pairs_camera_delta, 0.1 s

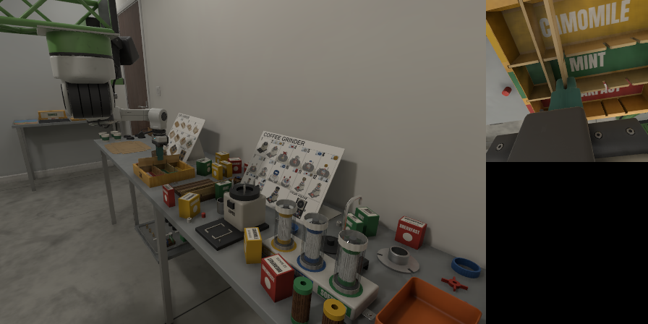R -448 -23 1386, -6 96 26, 61 24 -75, 3. Base. Camera 483, 1 -95 -30

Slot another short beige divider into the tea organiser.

position x=+2 y=+3 z=+2 rotation rx=+0.9 ry=+0.2 rz=-0.6 grip=-3 | base forward=+0 left=+0 turn_left=+0.0
